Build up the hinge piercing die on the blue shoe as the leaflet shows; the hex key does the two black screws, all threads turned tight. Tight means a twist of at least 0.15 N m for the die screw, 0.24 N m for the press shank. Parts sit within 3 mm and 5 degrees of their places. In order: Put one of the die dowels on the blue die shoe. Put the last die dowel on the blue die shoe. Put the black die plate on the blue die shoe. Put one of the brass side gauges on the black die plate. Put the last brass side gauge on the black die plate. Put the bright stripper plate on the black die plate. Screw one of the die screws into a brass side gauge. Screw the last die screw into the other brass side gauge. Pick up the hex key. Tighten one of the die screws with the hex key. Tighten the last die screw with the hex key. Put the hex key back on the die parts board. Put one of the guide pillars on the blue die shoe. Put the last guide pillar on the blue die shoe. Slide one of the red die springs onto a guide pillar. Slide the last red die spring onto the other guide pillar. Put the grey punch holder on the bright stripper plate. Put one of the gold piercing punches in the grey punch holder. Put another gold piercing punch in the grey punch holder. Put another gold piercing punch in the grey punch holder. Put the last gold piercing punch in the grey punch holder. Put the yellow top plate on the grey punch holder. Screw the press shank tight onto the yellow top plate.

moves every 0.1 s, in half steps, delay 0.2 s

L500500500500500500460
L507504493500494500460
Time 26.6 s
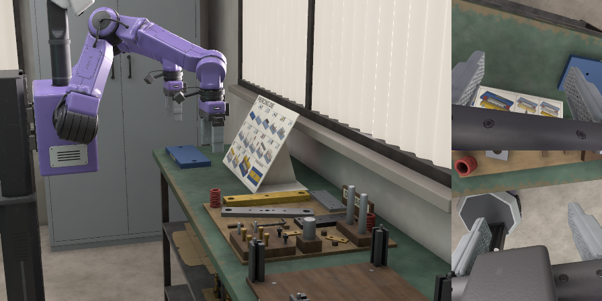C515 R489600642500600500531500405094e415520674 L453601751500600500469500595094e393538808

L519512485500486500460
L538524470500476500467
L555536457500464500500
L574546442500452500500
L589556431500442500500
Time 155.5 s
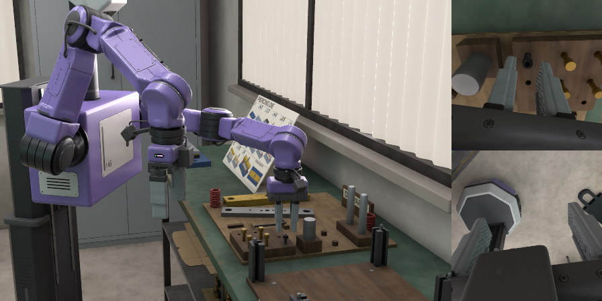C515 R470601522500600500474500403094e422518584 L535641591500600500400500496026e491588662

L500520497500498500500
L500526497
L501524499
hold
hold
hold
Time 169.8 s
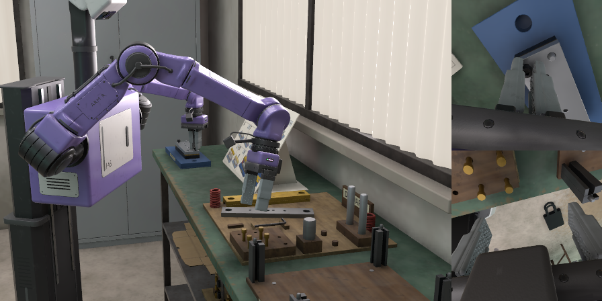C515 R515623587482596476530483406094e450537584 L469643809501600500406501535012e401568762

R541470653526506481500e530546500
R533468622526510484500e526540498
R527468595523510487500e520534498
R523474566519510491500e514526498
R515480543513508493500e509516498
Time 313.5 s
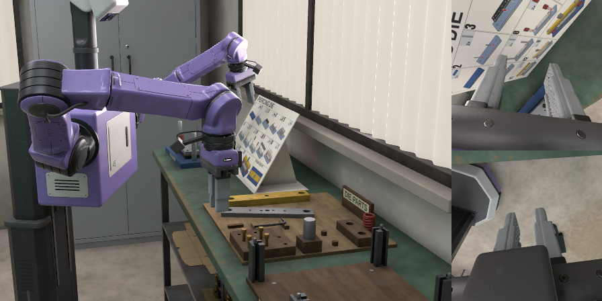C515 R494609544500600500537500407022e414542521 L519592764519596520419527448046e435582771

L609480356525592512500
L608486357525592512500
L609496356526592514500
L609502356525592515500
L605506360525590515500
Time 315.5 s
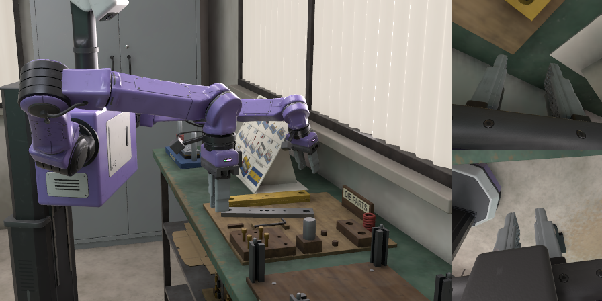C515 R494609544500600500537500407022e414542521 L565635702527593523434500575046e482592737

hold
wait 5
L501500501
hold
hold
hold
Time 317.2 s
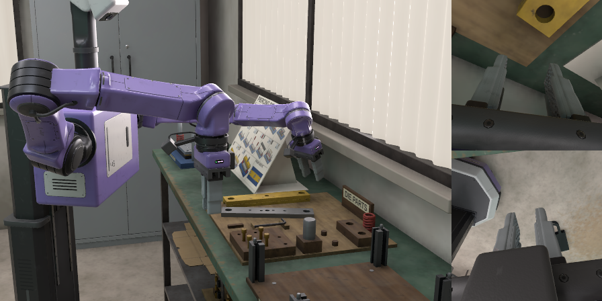C515 R488609539500600499532500405022e407541520 L569638693528594521439500579046e487594732

B500500426
B500500427
L500500500 B500500434
B500500444
B500500458
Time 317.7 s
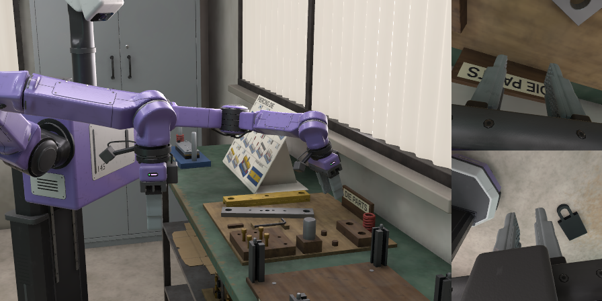C515 R459609518500600500507500400022e377542521 L576638647533593514460500592046e506594706

L501500504 B500500473
R503500503
R504500502 L503500506
L501500504
hold
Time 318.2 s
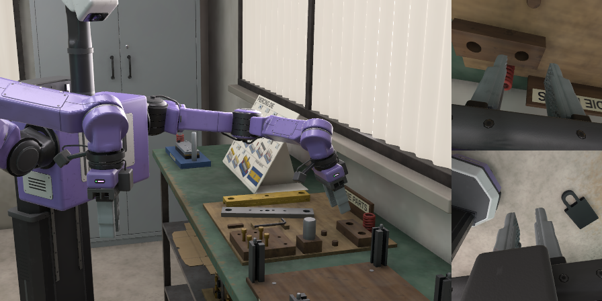C515 R442609510500600500494500400022e360542524 L575638623534593510473500596046e514594690

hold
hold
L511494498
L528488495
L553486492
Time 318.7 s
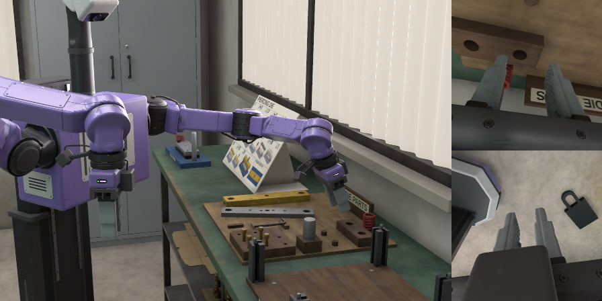C515 R443609510500600500494500400022e361541524 L575638624534593510473500596046e514594691

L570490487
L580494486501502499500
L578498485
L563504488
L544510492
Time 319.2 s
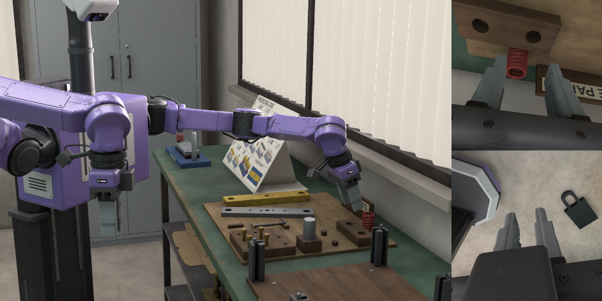C515 R443609511500600500494500400022e361541524 L585636622534594510473500596046e515592682

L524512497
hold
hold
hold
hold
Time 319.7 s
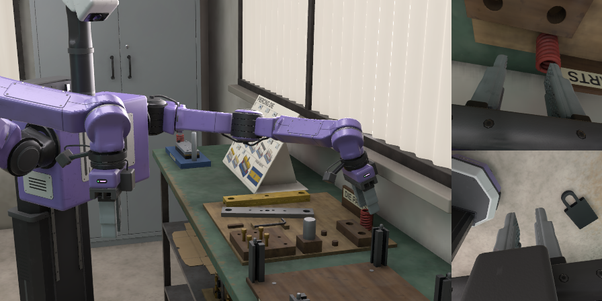C515 R443609510500600500494500400022e361541524 L594638621534593510473499596046e514591672

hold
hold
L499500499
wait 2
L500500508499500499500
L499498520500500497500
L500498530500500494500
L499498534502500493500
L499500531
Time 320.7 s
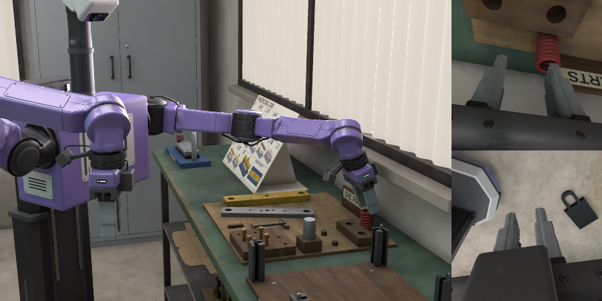C515 R443609510500600500494500400022e361542524 L594638621535593510473500596046e514592674

L499498528502500496500
L499498520
L500498511500500497500
hold
hold
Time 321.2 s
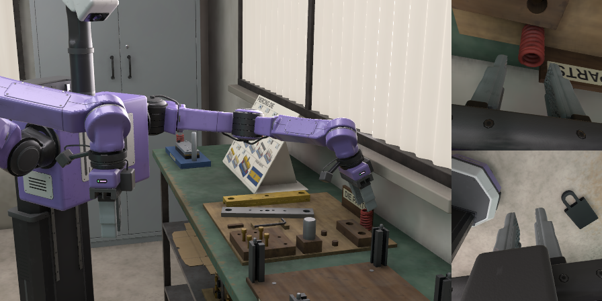C515 R443609510500600500494500400022e361542524 L594638627539592510473500596046e515592682

L500500500
hold
L500502500
L500508500
L500512500
L500514500
L500514500501500501500e497516494
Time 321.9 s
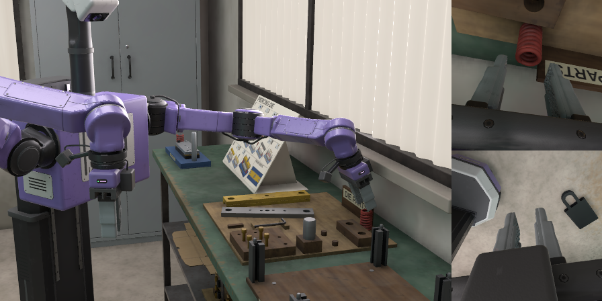C515 R443609511500600500494500400022e361541524 L594638628539591510473501596046e515593683

L500516500e497516494
L497516500e499514496
L500516500e499508499
L499514499
L500514500
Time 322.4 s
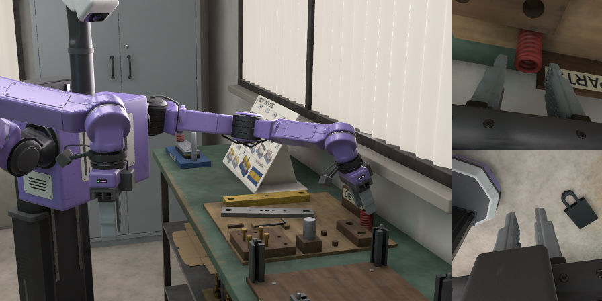C515 R443609510500600500494500400022e361542524 L594641628539592511473500596046e514595682

L500514500
L500516500
L500516500
hold
hold
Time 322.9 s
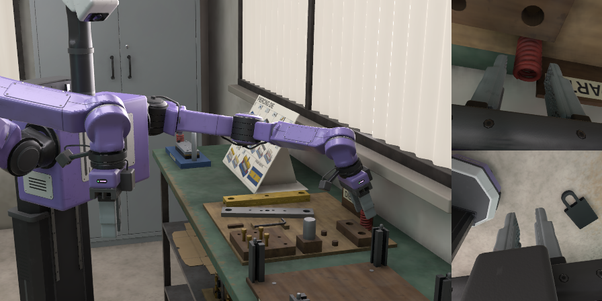C515 R443609510500600500494500400022e361542524 L594644628539592511473500596046e514596682

hold
L499500501500500500460
L499500501500500500460
L499500501500500500466
L500500500
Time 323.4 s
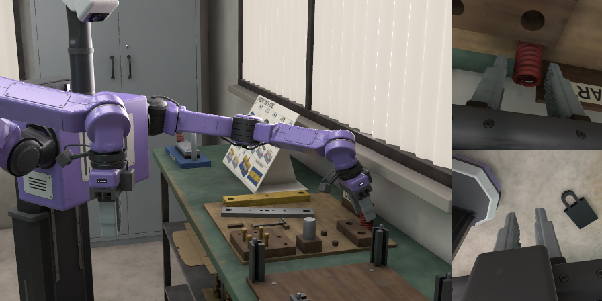C515 R443609510500600500494500400022e361542524 L594645628539592511473500596035e514597682

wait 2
L500484500
L499468501
L494450505
L484440515500498500500
L468446530497490503500
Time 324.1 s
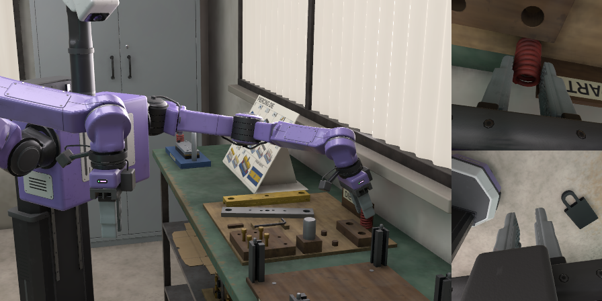C515 R443609510500600500494500400022e361542524 L594643628539592511473500596033e514596682

L451458548494478505500
L429468568491468508500
L410470586491460508500e483492605
L394468601490454509500e471492622
L385468609491452511500e463490622
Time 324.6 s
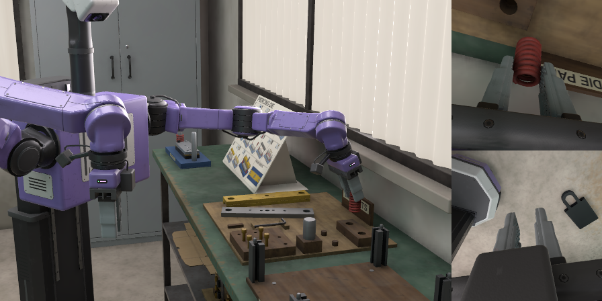C515 R443609510500600500494500400022e361542524 L585634636536593512463502593033e514592692

L382468614491450511500e456486617
L385468617494448511500
L388466620494446511500
L390464623494446511500
L396464626495446510500
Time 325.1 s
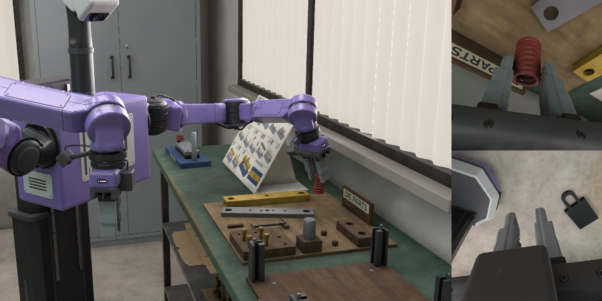C515 R443609511500600500494500400022e361541524 L563627658526595516434505575033e506590717

L400464630498444510500
L406464634500442508500
L411462637501442510500
L417462640502442509500
L421464644502442509500e393482564
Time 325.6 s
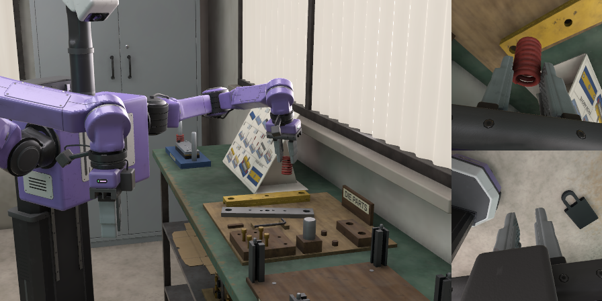C515 R443609511500600500494500400022e361542524 L543620683513597521411503545033e490585737

L426466647504440507500e387478558
L433468649505440506500e386470548
L440470650508440506500e394464535
L447470655510440505500e396454526
L454474657513440505500e406450516
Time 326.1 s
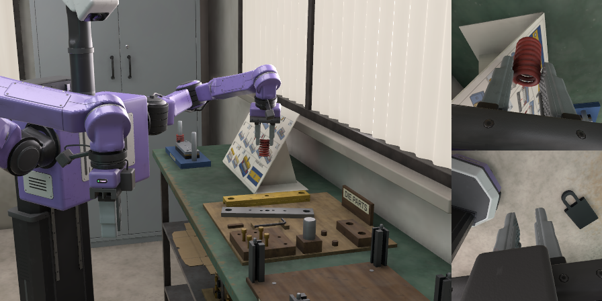C515 R443609511500600500494500400022e361541524 L528614712499597524400498506033e469581751

L460476660514440503500e419446507
L465478657515442502500e435452500
L470478650517444501500
L476482634514452501500
L481484612514460501500
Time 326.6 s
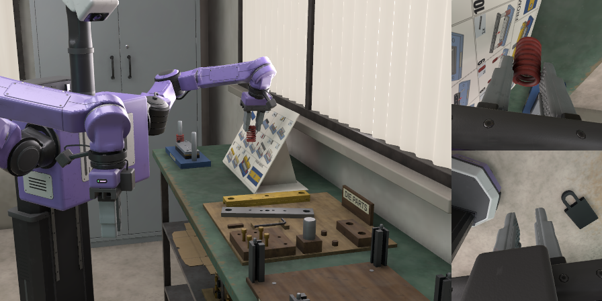C515 R443609511500600500494500400022e361542524 L520609743486595529406496466033e450572754

L485488584511470500500
L488492560508478500500
L493494534506488500500
L496496517
hold
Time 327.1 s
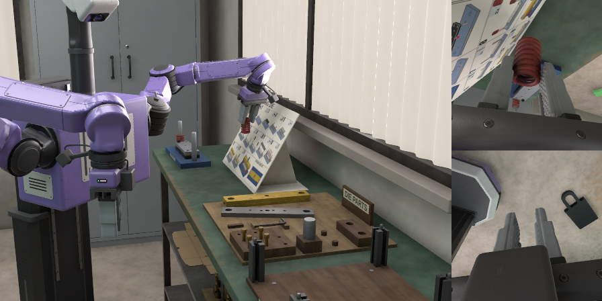C515 R443609511500600500494500400022e361542524 L516607763478592532417499444033e446568753

hold
hold
B500500501
B500500509
B500500525
R501500501 L499500501 B500500544
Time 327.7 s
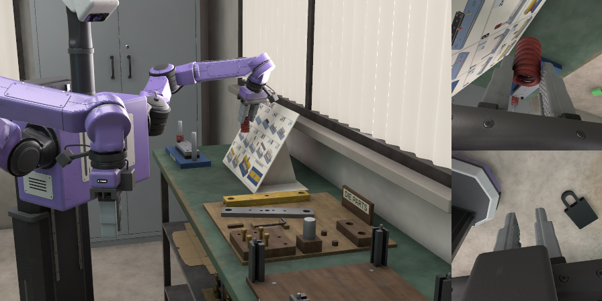C515 R443609511500600500494500400022e361542524 L516606764477592532418500443033e446567753

L498500504 B500500558
R503498503 L497500506 B500500567
B500500569
L497498500 B500500566
B500500557
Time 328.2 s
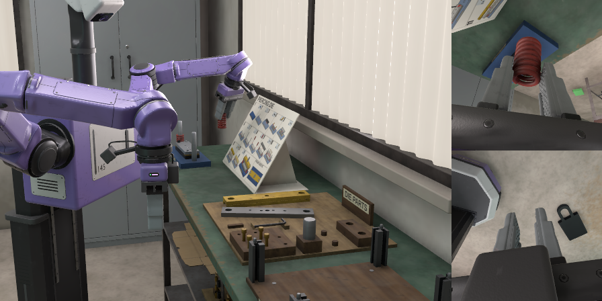C515 R466609522500600500512500401022e380542520 L492607784472592527430500429033e427567760

B500500543
B500500525
R499502499 L503498497
R497502497 L504498496
hold
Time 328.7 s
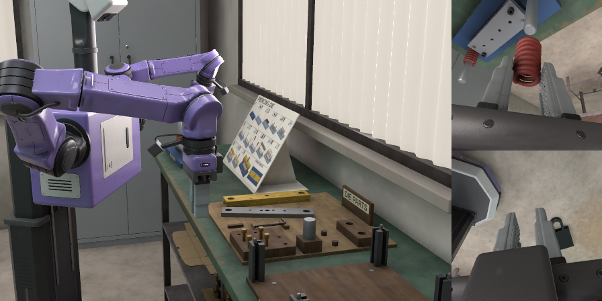C515 R484609535500600500528500404022e402541520 L468607798468592523442500419033e405567764

hold
hold
hold
L500510500
L501520499
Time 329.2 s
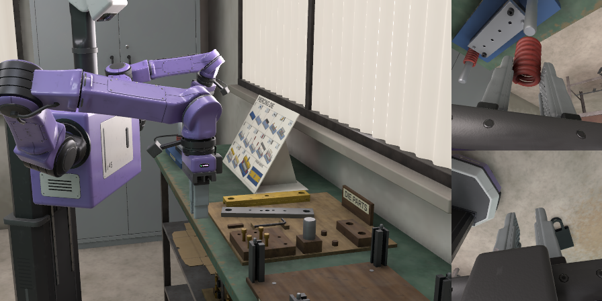C515 R484609534500600500527500404022e402542520 L468607798468592523441500419033e405567764

L501528499
L500526500
L500518500
hold
hold
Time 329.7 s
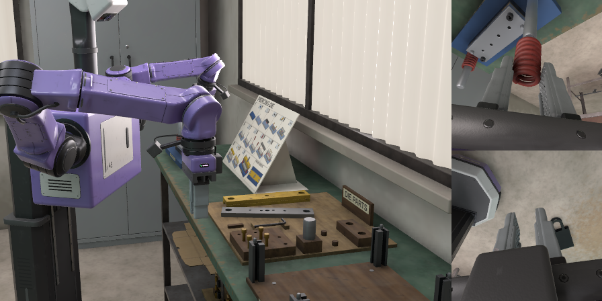C515 R484609534500600500527500404022e402542520 L469611798468592523441500419033e405569765

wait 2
L500504500
L499508499501500499500
L499512499
L497512500
L500512500
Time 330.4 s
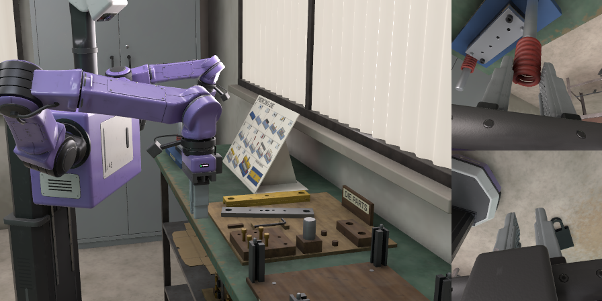C515 R484609534500600500527500404022e402542520 L469612797468592523441500419033e405571765

L500512500
L500512500
L500510500
L500510500
hold
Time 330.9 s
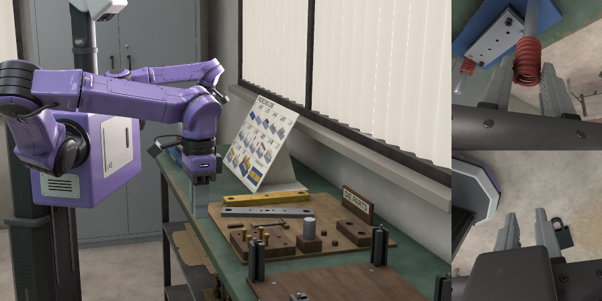C515 R484609534500600500527500404022e402542520 L468615798468592523441500419033e405572765

hold
hold
hold
L499524499
L499550499
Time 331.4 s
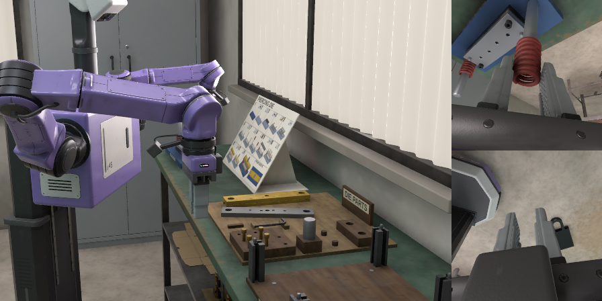C515 R484609534500600500527500404022e402542520 L468616798468592523441500419033e404573765

L500574500
L501584499
L501588499
L500586497
L499574499
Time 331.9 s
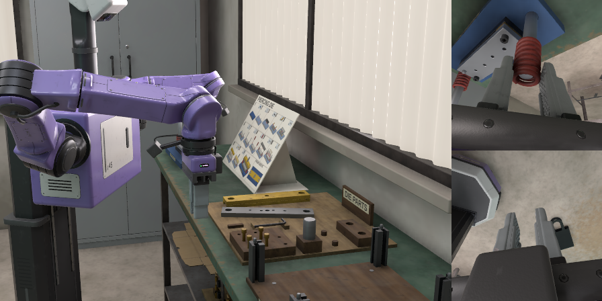C515 R484609534500600500527500404022e402542520 L468628798468592523441500419033e404578766

L500562500
L500542500
L501526499
L501512499
hold
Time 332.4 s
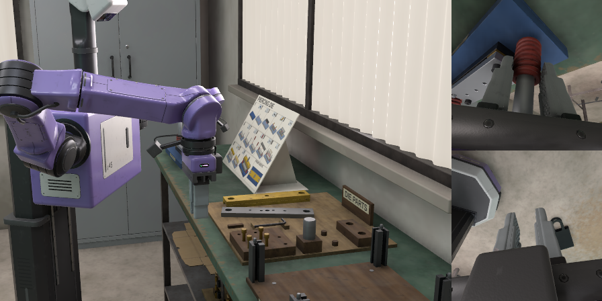C515 R484609534500600500527500404022e402542520 L468641798468592523441500419033e404585766

hold
hold
L500502500500500500513
hold
hold
hold
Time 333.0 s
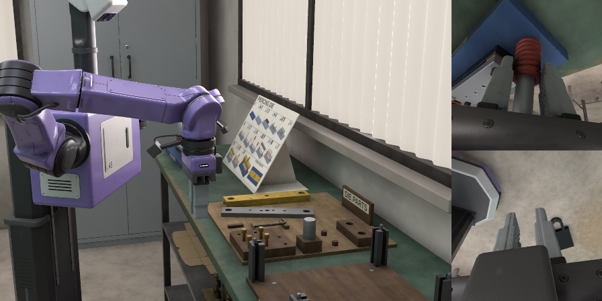C515 R483609534500600500527500404022e402542520 L468642798468592524441500419038e404585766

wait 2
L499488499
L500470500
L502456496
L506448486
L514458468499498499500
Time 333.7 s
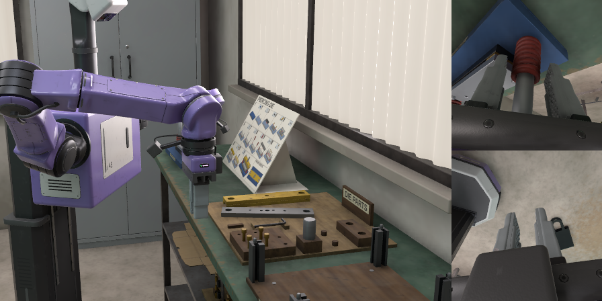C515 R484609534500600500527500404022e402542520 L468641798468592524441501419046e404585766

L525474447499494496500
L540492422498490491517
L552504397498488489500
L560510376498486489500
L566514363496484487500
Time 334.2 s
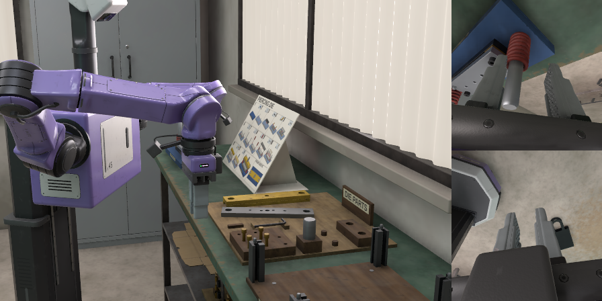C515 R483609534500600500527500404022e402542520 L472634790470593523443502418051e405583767

L569514354496484487500
L571514350496482487500
L571512350496484487500
L570512349495482486500
L568512347495484486500
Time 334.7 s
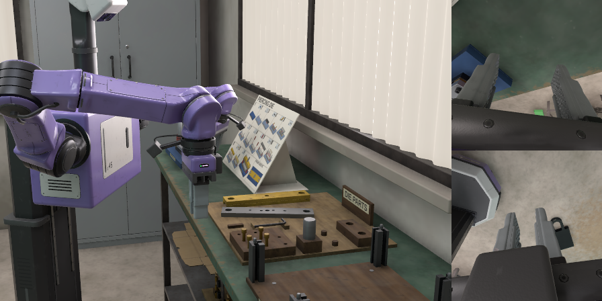C515 R483609534500600500527500404022e402542520 L485636764476595518452505412063e416588769

L566512347493482487500
L566514347493484487500
L564514345493482487500
L564514345493482487500
L563514344493482487500
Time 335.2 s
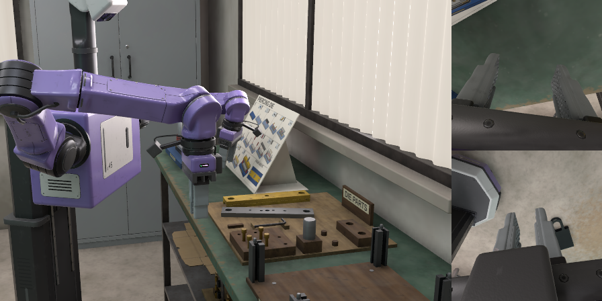C515 R483609534500600500527500404022e402542520 L499639733482598513464506407063e436590769

L561514345492482486500
L560516344492482486500
L559516342491482487500
L557518341491482487500
L556518342491482487500e603492411
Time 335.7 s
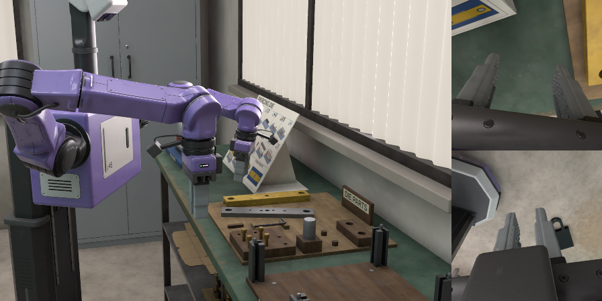C515 R484609534500600500527500404022e402542520 L511642702489599509476506403063e461582760

L556518345491484487500e596504403
L550516356491484490500
L545516372492486491500
L535516399493490493500
L526520427495492494500
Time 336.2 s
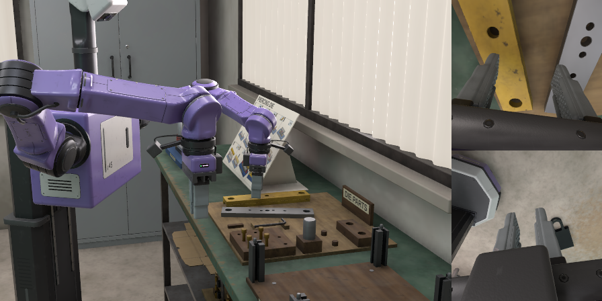C515 R484609534500600500527500404022e402541520 L523645672496600503488503401063e482579742

L516520458
L508514479
L505508493497500497500
L503502497
L501500499499500499500
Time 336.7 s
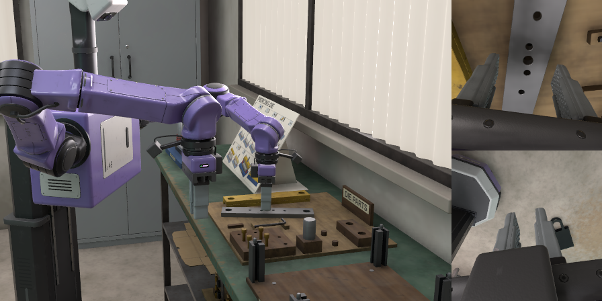C515 R484609534500600500527500404022e402541520 L527649657499600501493501400063e490581731

hold
hold
L501504501
L501510501
L503514503
L504514502
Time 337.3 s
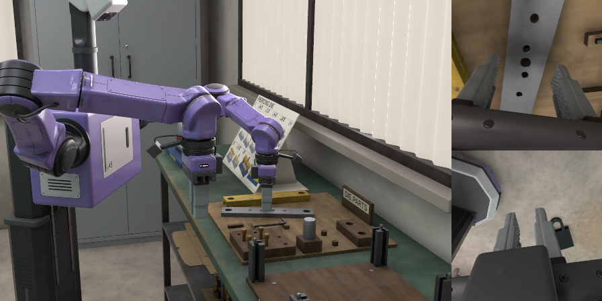C515 R484609534500600500527500404022e402541520 L528649657500600500493500400063e490581731

L504514502
L504514502
L501516501
L500516500
L500514500
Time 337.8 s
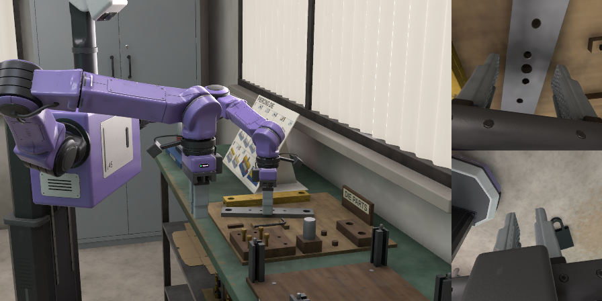C515 R484609534500600500527500404022e402541520 L528652657500600500493500400063e490582731

L500512500
hold
hold
hold
L500500500500500500460
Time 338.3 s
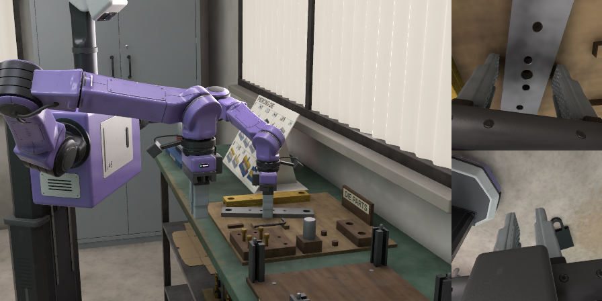C515 R484609534500600500527500404022e402541520 L529655657500600500493500400063e490584730

L500500500500500500460
L500500500500500500460
L500500500500500500490
L500500500500500500490
L500500500500500500490
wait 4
L500482500
L498462504
L494434514500498500500
